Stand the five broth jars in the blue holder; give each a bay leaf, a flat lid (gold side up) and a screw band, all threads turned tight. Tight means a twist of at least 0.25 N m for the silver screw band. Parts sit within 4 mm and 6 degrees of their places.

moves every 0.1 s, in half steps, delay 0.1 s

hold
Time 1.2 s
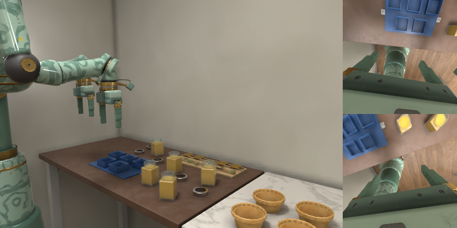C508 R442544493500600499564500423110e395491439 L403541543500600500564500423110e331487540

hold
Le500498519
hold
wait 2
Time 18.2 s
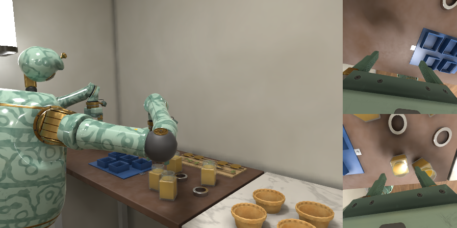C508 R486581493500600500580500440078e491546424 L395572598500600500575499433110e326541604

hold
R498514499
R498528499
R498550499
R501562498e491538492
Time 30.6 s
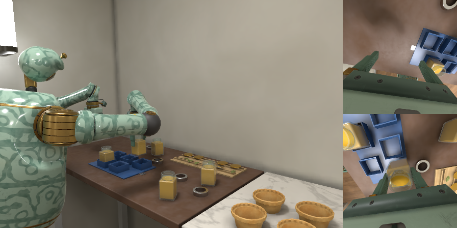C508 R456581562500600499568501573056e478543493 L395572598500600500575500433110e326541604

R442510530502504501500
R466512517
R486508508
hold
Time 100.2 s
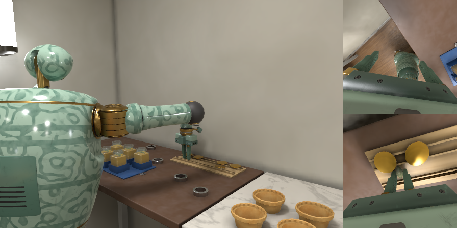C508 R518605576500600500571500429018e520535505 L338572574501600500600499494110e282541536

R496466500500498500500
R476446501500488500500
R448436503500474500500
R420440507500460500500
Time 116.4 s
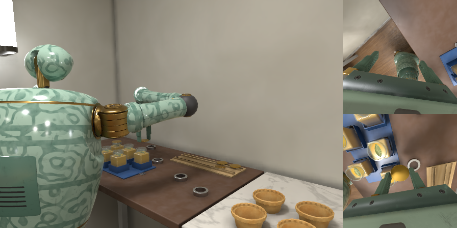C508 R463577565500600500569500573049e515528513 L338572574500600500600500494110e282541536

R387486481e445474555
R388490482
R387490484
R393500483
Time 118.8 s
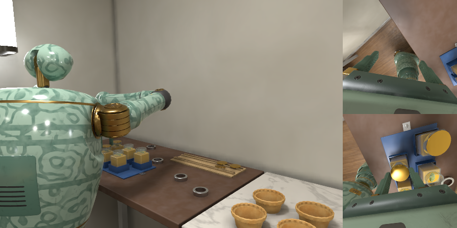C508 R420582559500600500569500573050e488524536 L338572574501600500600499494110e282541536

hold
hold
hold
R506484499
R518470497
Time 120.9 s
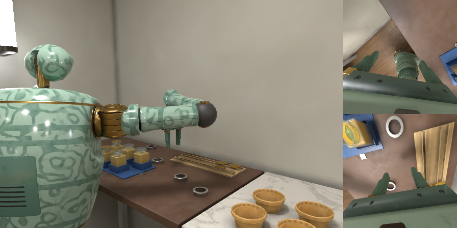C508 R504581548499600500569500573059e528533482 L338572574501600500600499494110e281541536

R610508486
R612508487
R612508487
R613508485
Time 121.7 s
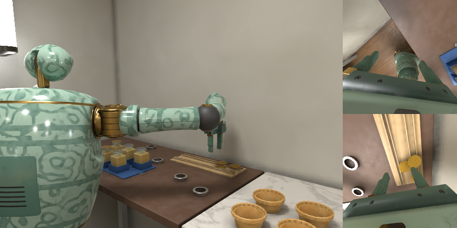C508 R552584541499600500569501573059e530535472 L338572574501600500600499494110e281541536

R598540490
R578556492
R550556496e494504525
R522544499
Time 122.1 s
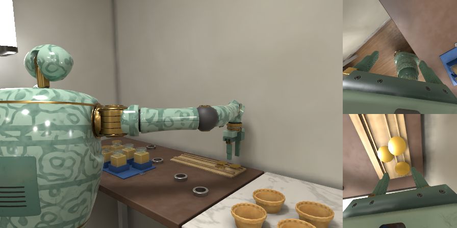C508 R570594539499600500569501573059e529536479 L338572574501600500600499494110e281541536

R506524501
hold
hold
hold
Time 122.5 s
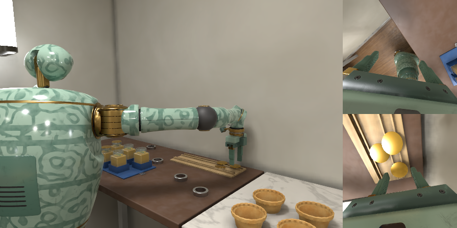C508 R572599539500600500569500573059e528537482 L338572574501600500600499494110e282541536

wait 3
R498498499
hold
hold
R498500499
hold
R498504499
R498512499
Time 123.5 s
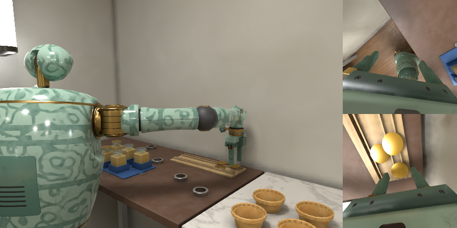C508 R572599539500600500569500573059e529537481 L338572574501600500600499494110e282541536

R498518499
R500520500
R501516498
hold
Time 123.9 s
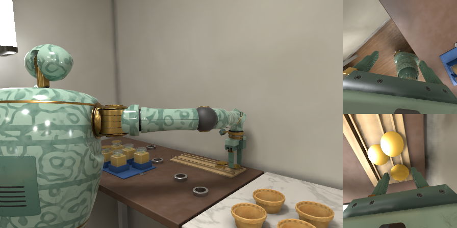C508 R572603539500600500569500573059e528538482 L338572574501600500600499494110e282541536

R498500499
hold
R500498500500500500488
hold
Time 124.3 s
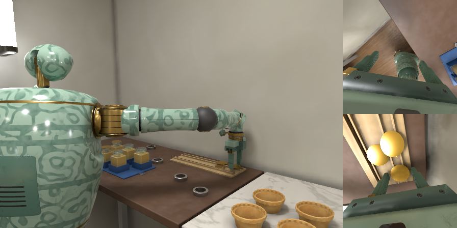C508 R571603539500600500569500573059e528538482 L338572574501600500600499494110e282541536

hold
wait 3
R488486500
R472472499
R444464498
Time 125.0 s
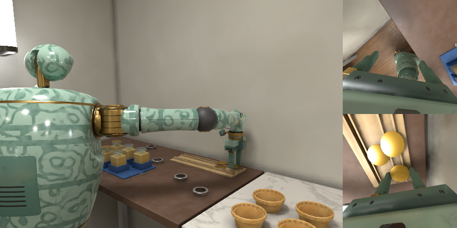C508 R571602539500600500569500573049e529537481 L338572574500600500600500494110e282541536

R416464499
R396468501
R390474500
R387476500
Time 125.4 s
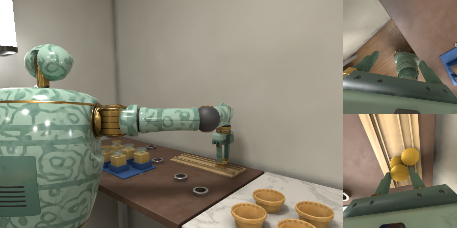C508 R555595539501600500569499573049e530536471 L338572574500600500600500494110e282541536

R385476499
R384478501
R386478502
R388478501
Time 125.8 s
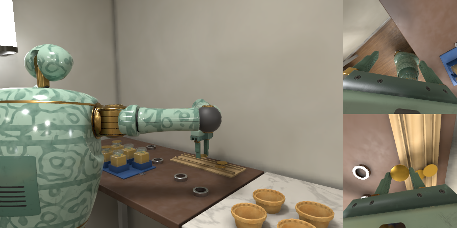C508 R531590540501600500569499573049e530535467 L338572574500600500600500494110e282541536

R385478499
R387478500
R386478502
R387478500
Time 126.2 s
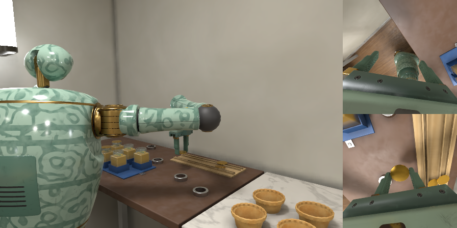C508 R507585540501600500569499573049e530535472 L338572574500600500600500494110e282541536

R387478500e493490561
R387478500e486482571
R386476502
R387478500
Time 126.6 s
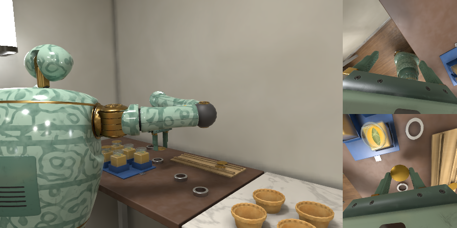C508 R484581541501600500569499573049e528533484 L338572574500600500600500494110e282541536

R385478499
R387478500
R388480501
R388492501
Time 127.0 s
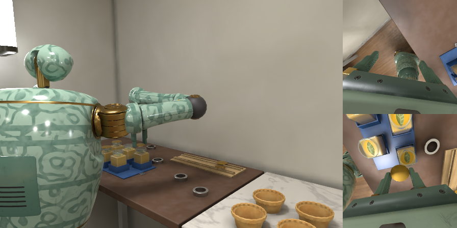C508 R460576541501600500569499573049e521528504 L338572574500600500600500494110e282541536

R396504501
R427518500
R461526499
R484520499
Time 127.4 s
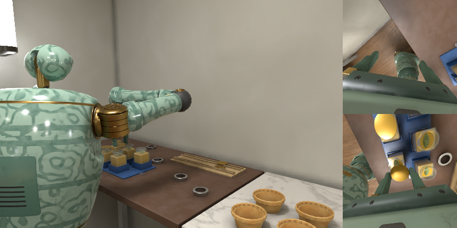C508 R439577542501600500569499573049e508524520 L338572574501600500600499494110e282541536

hold
hold
R500498500500500500500
R500500500
R501506498
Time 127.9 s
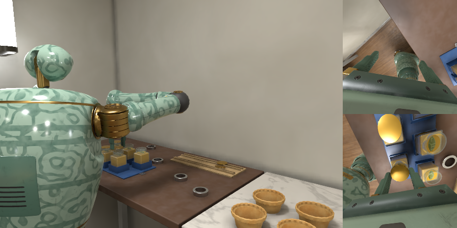C508 R437579542500600500569500573049e507526522 L338572574501600500600499494110e282541536

R502512497
R501516498
R501514498500500500510
R500508500
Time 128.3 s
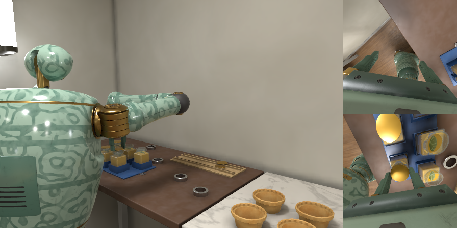C508 R438582542500600500569500573049e507527522 L338572574501600500600499494110e281541536

hold
R499500497
hold
hold
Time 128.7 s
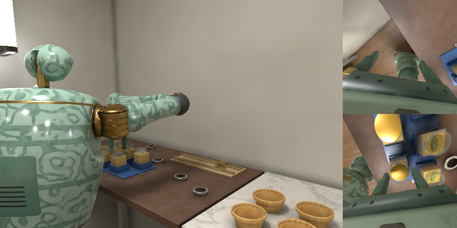C508 R438583542500600500569500573059e507528522 L338572574501600500600499494110e282541536

hold
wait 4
R507484500
R521468501500502500500
R554466503502508501500
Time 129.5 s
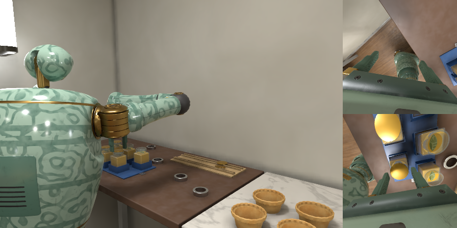C508 R439581542500600500569500573059e508527522 L338572574501600500600499494110e282541536

R586476506502512501500
R606492507500512500500
R611504508498514499500
R612512509498514499500
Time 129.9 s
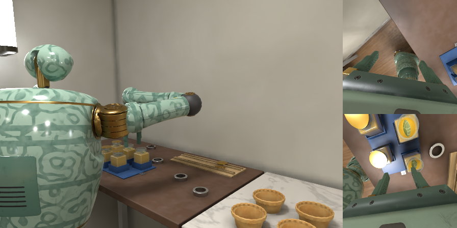C508 R457577543499600500575500567059e518527508 L339572574501600500600499494110e281541536

R612514509501514498500
R612516509501514498500
R614516510499514497500
R614516510498514499500
